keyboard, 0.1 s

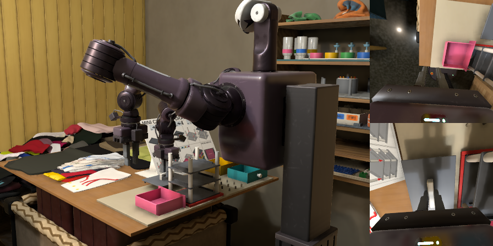R -77 488 1586, 0 100 0, 69 0 -72, 13. L -179 344 1261, 0 100 0, 72 0 70, 22. Base. Camera 554, 0 17 99, 100 0 0

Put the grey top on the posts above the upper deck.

R> r22 x13
